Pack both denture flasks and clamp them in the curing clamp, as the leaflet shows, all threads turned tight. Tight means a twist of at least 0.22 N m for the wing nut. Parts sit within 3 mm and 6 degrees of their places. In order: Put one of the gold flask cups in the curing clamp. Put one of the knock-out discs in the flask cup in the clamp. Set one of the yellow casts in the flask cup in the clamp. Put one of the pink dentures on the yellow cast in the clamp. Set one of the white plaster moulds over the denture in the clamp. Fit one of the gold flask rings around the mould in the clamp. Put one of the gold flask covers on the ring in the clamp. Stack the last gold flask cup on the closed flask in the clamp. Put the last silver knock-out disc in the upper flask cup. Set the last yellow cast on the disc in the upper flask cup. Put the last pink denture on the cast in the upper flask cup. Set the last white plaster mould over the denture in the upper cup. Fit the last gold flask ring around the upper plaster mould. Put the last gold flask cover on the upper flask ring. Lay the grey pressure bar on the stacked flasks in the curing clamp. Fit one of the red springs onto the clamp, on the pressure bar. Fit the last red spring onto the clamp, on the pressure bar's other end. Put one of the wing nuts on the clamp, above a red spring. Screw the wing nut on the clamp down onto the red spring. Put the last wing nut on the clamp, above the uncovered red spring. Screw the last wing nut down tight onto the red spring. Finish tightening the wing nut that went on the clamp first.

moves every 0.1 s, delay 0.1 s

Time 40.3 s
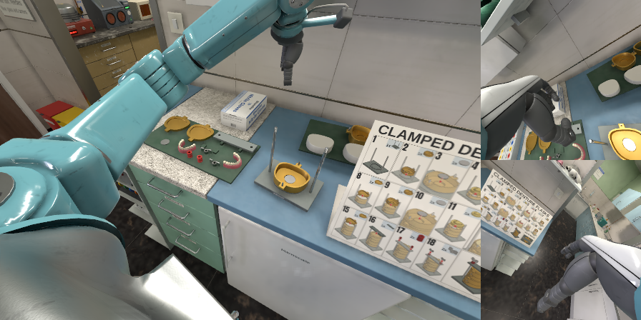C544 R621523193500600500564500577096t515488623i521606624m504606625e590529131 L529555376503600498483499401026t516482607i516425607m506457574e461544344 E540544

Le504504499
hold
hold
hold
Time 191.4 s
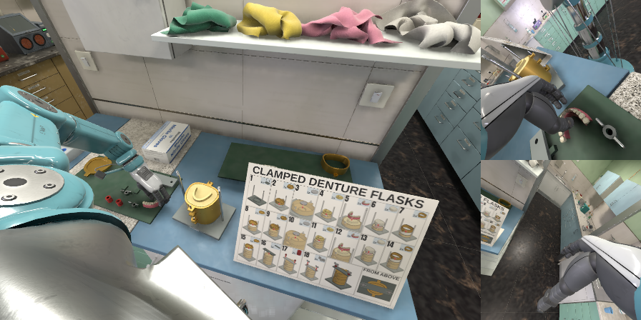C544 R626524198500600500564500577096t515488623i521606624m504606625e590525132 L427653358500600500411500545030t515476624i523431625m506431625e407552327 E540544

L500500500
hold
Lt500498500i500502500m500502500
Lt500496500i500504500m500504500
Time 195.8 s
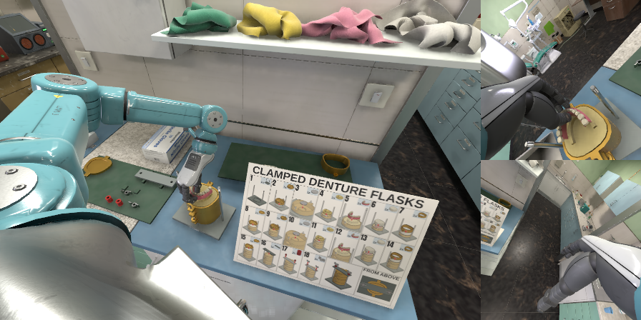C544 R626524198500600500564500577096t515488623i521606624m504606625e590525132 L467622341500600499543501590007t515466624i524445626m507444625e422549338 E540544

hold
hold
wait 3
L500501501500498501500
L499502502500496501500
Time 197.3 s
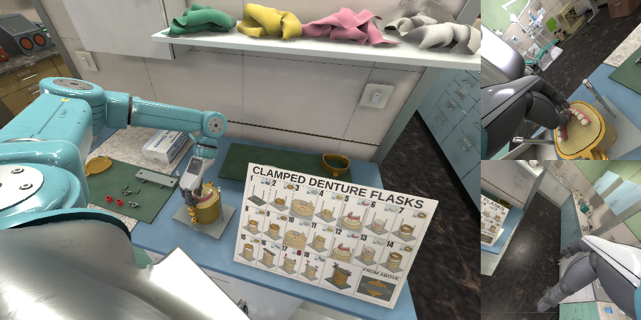C544 R626524198500600500564500577096t515488623i521606624m504606625e590525132 L467627342499600500539500592007t515466624i524445625m507443625e423551338 E540544

L500503500
L500500500
hold
hold
hold
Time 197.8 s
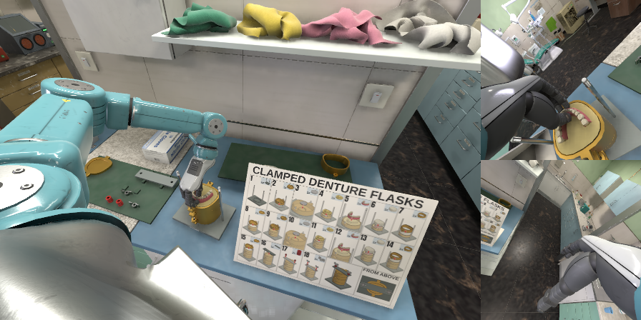C544 R626524198500600500564500577096t515488623i521606624m504606625e590525132 L467628342499600500539500592007t515466624i524445625m507444625e423551338 E540544

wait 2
Lt502491497i499506498
Lt501496499i499503499m500501499
Lt500501500i500499500m500499500
Lt500501500
Lt500502500i500498500m500498500
Lt500502500i500498500m500497500
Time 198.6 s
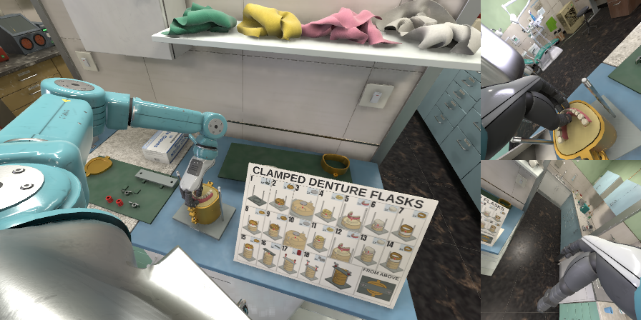C544 R626524198500600500564500577096t515488623i521606624m504606625e590525132 L467628342499600500539500592010t515468624i524443626m507442625e423551338 E540544

Lt500504500i500496500m500496500
Lt500505500i500491500m500493500
Lt500503500
hold
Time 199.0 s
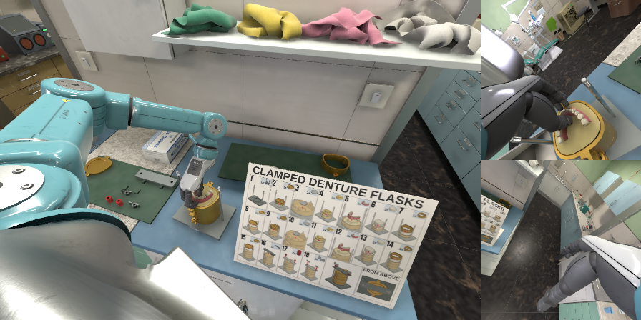C544 R626524198500600500564500577096t515488623i521606624m504606625e590525132 L467628342499600500539500592021t515472624i524437625m507437625e423551338 E540544

hold
L500494500
L500487500
L500485500
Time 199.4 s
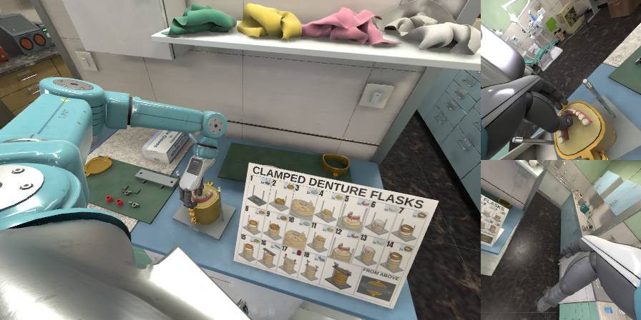C544 R626524198500600500564500577096t515488623i521606624m504606625e590525132 L467626342499600500539500592024t515473624i524433626m507434625e423551338 E540544

L500487500
L500492500
hold
L500499500
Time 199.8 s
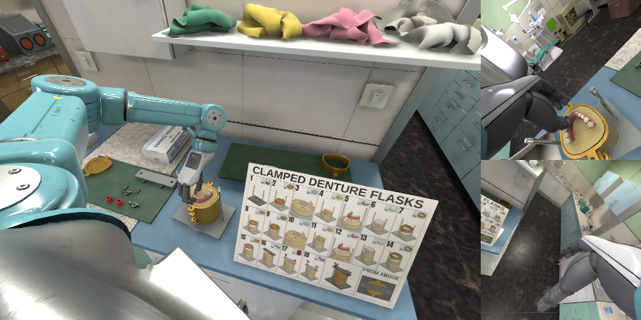C544 R626524198500600500564500577096t515488623i521606624m504606625e590525132 L467622342499600500539500592024t515473624i524433626m507434625e422550337 E540544

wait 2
L505492512500492500500t500501500i500499500m500498500
L511484525500483500500t500506500i500494500m500493500
L517486537500475500500t500512500i500488500m500488500
L521494543500471500500t500516500i500484500m500484500
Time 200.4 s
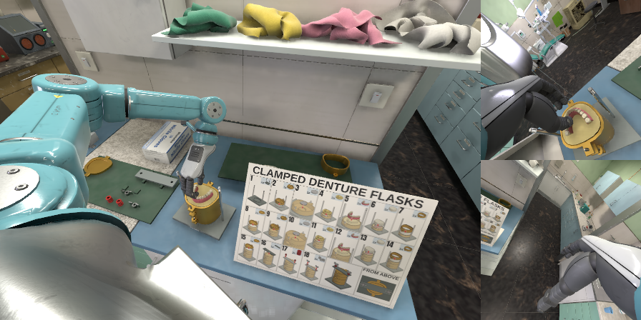C544 R626524198500600500564500577096t515488623i521606624m504606625e590525132 L469618347499600500528500596028t515475624i524432626m507432625e423549338 E540544

L525499544500469500500t500518500i500483500m500483500
L528500540501468500500t500518500i500483500m499482500
L531500535501468500500t501516500i500483499m499482500e527502508
L533500531501468500500t501517499i499484499m500483500
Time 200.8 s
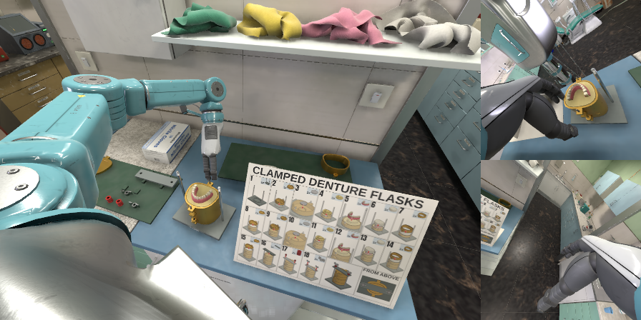C544 R626524198500600500564500577096t515488623i521606624m504606625e590525132 L480617365499600499484501599069t515495625i524411626m507411625e433551342 E540544

L535500527501468500500
L536501524501468500500t500507499i500495499
L538501522501468499500m500498500
L538501520501468499500
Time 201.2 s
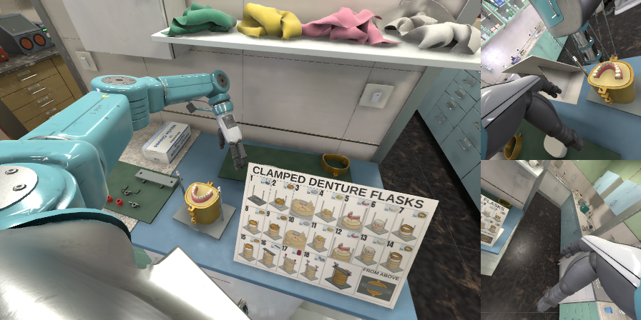C544 R626524198500600500564500577096t515488623i521606624m504606625e590525132 L494616377499600499441500581096t516512623i524395624m507394625e444552344 E540544

L539502519500468500500
L540505519500467500500e514500501
L541510518501467500500
L539516515501468500500
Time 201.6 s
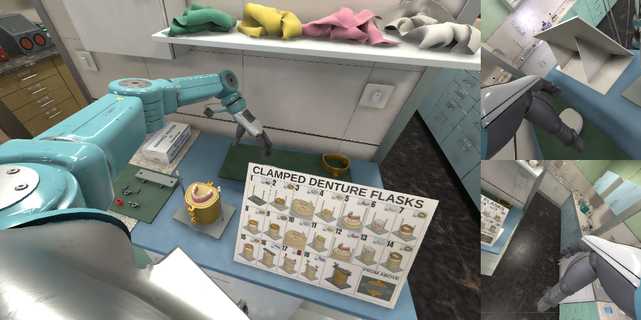C544 R626524198500600500564500577096t515488623i521606624m504606625e590525132 L511617385500600499410500545096t515512623i524394624m507394625e450554345 E540544

L533529510501468500500
L527539505501468500500
L520545500501471499500
L513546497501475499500e504513496
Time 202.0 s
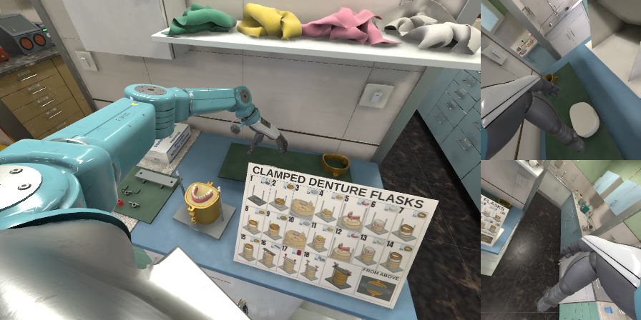C544 R626524198500600500564500577096t515488623i521606624m504606625e590525132 L525628390499600499400499499096t515512623i524394624m507394625e455558344 E540544

L506537496501482500500
L503524497501490500500
L500513499501496500500
hold
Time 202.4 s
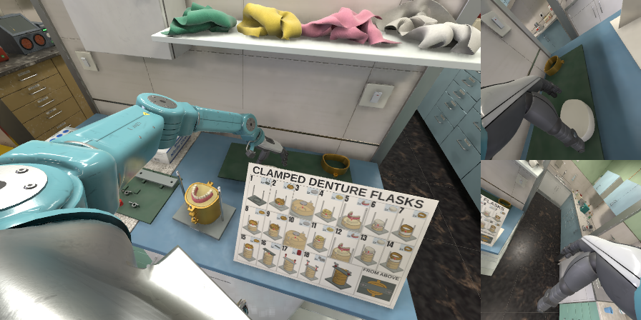C544 R626524198500600500564500577096t515488623i521606624m504606625e590525132 L528643389500600500404500472096t515512623i524394624m507394625e457562343 E540544

hold
L500500499500500500500
hold
hold
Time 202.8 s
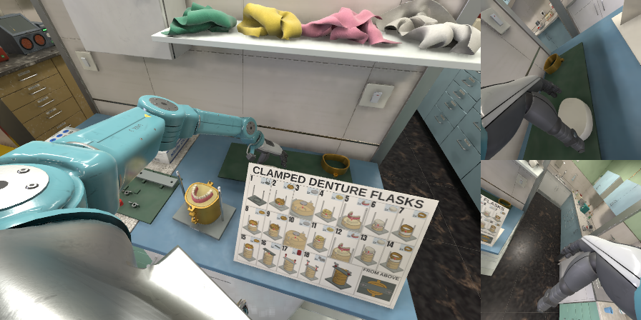C544 R626524198500600500564500577096t515488623i521606624m504606625e590525132 L528644389500600500404500471096t515512623i524394624m507394625e458563342 E540544

hold
L500508501500501500500
L500517501500502500500
L500519500500502500500
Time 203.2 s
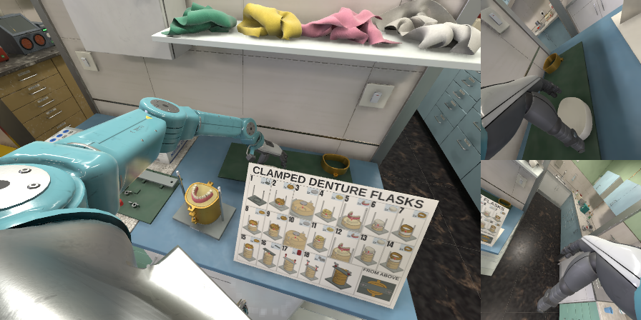C544 R626524198500600500564500577096t515488623i521606624m504606625e590525132 L528647389500600500404500471096t515512623i524394624m507394625e458564342 E540544

L500515501
L500508500
hold
hold
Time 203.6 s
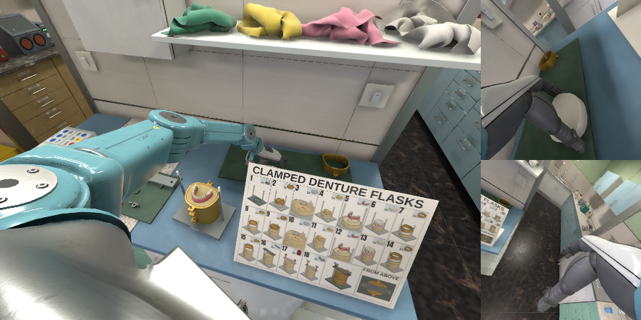C544 R626524198500600500564500577096t515488623i521606624m504606625e590525132 L528652389500600500404500473096t515512623i524394624m507394625e462569340 E540544

L500500501
hold
hold
Lt500495501i500507501m500503500
Lt500493501i500509501m500505500
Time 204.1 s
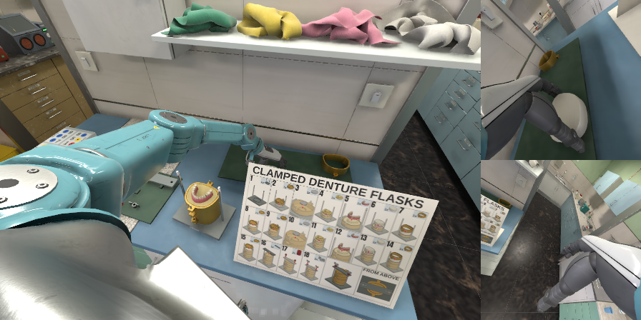C544 R626524198500600500564500577096t515488623i521606624m504606625e590525132 L528652390500600500404500473096t515512623i524395624m507394625e462569340 E540544

Lt500492501i500508501m500505500
Li500506500m500505500
Lt500501501i500501500m500505500
Lm500505500
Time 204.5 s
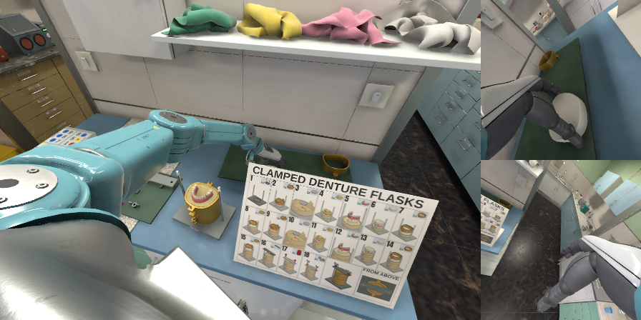C544 R626524198500600500564500577096t515488623i521606624m504606625e590525132 L528652389500600500404500473090t515507623i524403625m506400625e462569340 E540544

Lm500505500
Lt500497501i500504501m500501500
Lt500488502i499507501m500504500
Lt500480503i499510501m500507500
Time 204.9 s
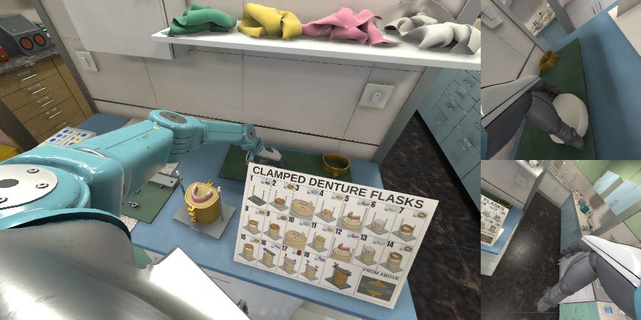C544 R626524198500600500564500577096t515488623i521606624m504606625e590525132 L528652389500600500404500473090t515508624i524404625m506403625e462569340 E540544

Lt500479503i499510501m500509500
Li499512501m500510500
hold
hold
L500492500
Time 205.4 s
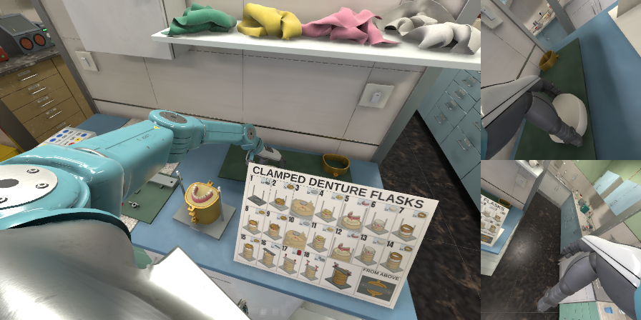C544 R626524198500600500564500577096t515488623i521606624m504606625e590525132 L528652390500600500404500473086t515505625i524406626m506404625e462569340 E540544

L497483499
L487474496500502500500
L474471492500504500500
L465470489500505500500e454472504
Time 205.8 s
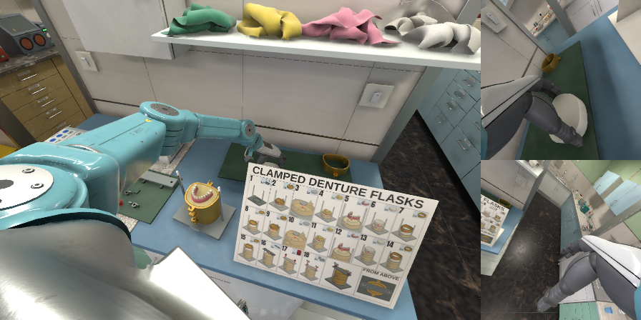C544 R626524198500600500564500577096t515488623i521606624m504606625e590525132 L526646389500600500404500473086t515505625i524406626m506404625e456564342 E540544

L460470487499506500500e452474499
L459470486499506500500e453478495
L458472486499507500500e455482491
L458472486500507500500
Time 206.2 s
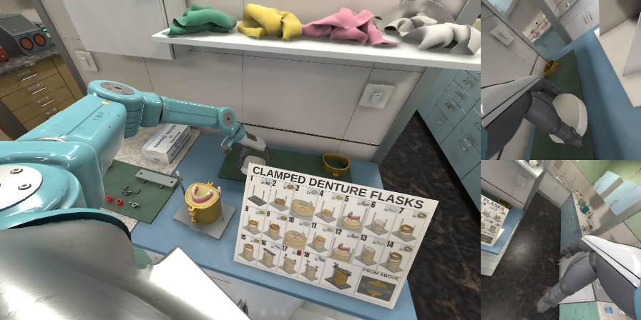C544 R626524198500600500564500577096t515488623i521606624m504606625e590526132 L510633384500600500402500481085t515505625i524406626m506404625e436554342 E540544

L459472485500507500500
L459474482499507500500
L460476478499506500500
L462479472500505500500
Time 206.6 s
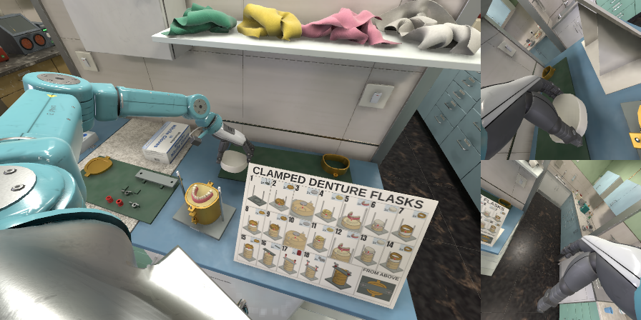C544 R626524198500600500564500577096t515488623i521606624m504606625e590526132 L495623378500600501401500490085t515505625i524406626m506404625e418548336 E540544

L465484466500505500500
L470490460
L475496457
L480501458
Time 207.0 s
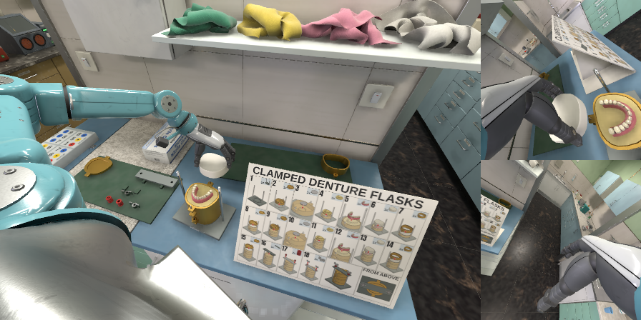C544 R626524198500600500564500577096t515488623i521606624m504606625e590526132 L478615363501600501400501497085t515505625i524406626m506404625e401543323 E540544

L484505463e481496477
L490508475e489500486
L495510488
L498507496
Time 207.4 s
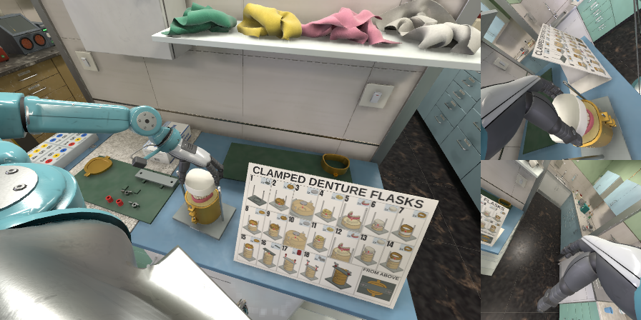C544 R626524198500600500564500577096t515488623i521606624m504606625e590525132 L471616348500600501400500497085t515505625i524406626m506404625e393541313 E540544

L499503499499501501500
hold
L500500500500500500500
hold
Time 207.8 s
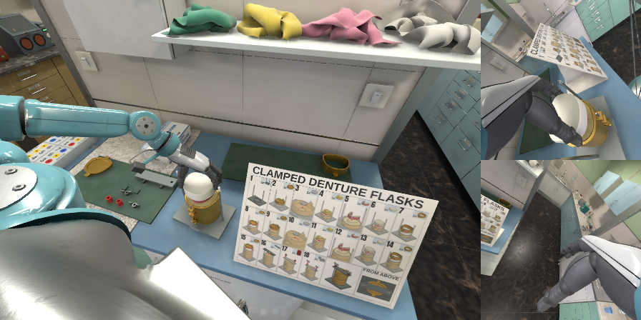C544 R626524198500600500564500577096t515488623i521606624m504606625e590526132 L470618347500600500400500498085t515505625i524406626m506404625e393541313 E540544

L500500500
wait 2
L501500500501500499500
L501502499503499498500
L500504499503499498500
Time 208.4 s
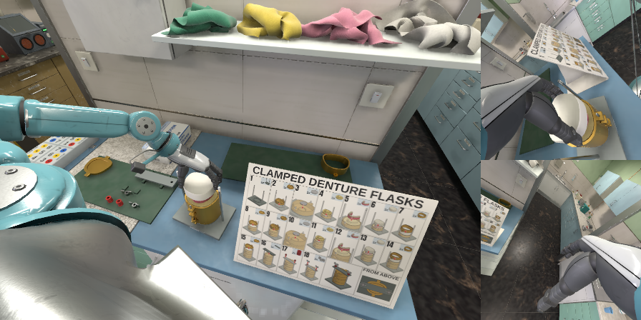C544 R626524198500600500564500577096t515488623i521606624m504606625e590526132 L471619347501600501400501498085t515505625i524406626m506404625e393541313 E540544

L500505499
L500505500
L500506500
L500506500
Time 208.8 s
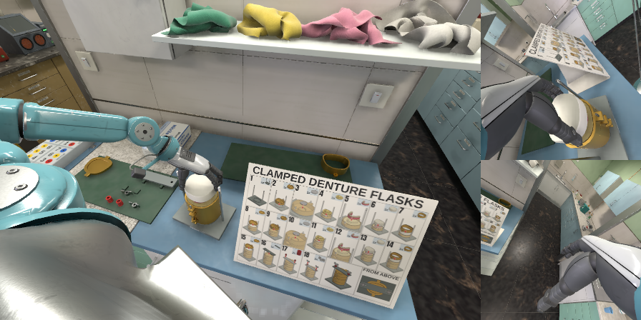C544 R626524198500600500564500577096t515488623i521606624m504606625e590526132 L471620347502600503400502497085t515505625i524406626m506404625e392541313 E540544

L500506500
L500505500
L500505500
L500506500t502481502
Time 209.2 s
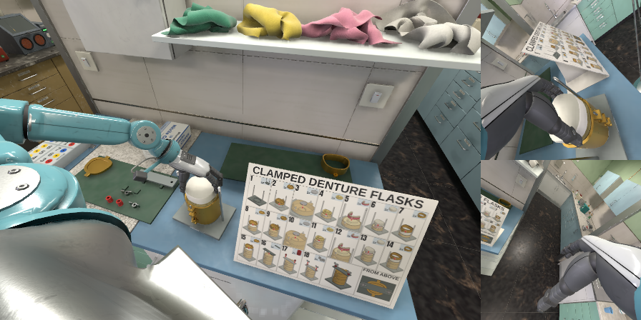C544 R626524198500600500564500577096t515488623i521606624m504606625e590526132 L471623347502600503400502497085t515505625i524406626m506404625e393541314 E540544

L500506500
L500505500
L500504500
L500503500
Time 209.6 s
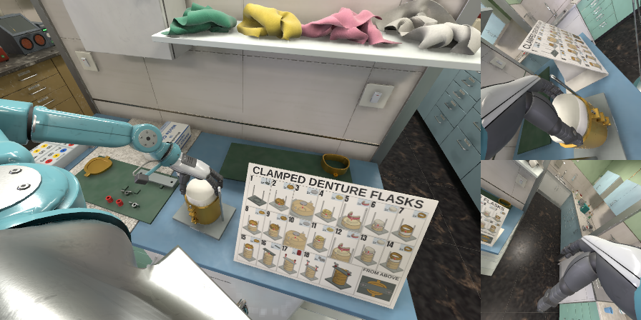C544 R626524198500600500564500577096t515488623i521606624m504606625e590526132 L471625347502600503400502497085t516505625i524406626m506404625e394541315 E540544

L500503500
hold
L500499500
Lt499482502
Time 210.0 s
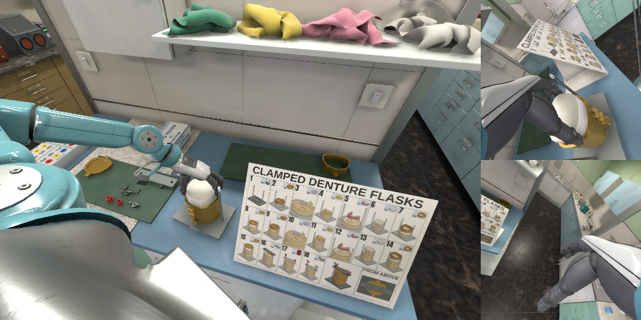C544 R626524198500600500564500577096t515488623i521606624m504606625e590526132 L471626347502600503400502497085t516505625i524406626m506404625e394542315 E540544

L500500500
hold
hold
hold
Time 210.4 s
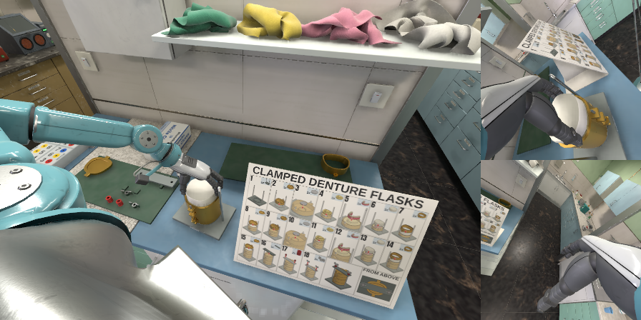C544 R626524198500600500564500577096t515488623i521606624m504606625e590526132 L471626347502600503400502497085t515505625i524406626m506404625e394541315 E540544

Lt500490502i499506500m500505500
Lt500499500i500501500m500501500
Lt500501500i500499500m500499500
Lt500501500i500498500m500498500
Lt500501500i500498500m500498500
Lt500501500i500497500m500497500
Lt500502499i500496500m500496500
Li500495500m500495500
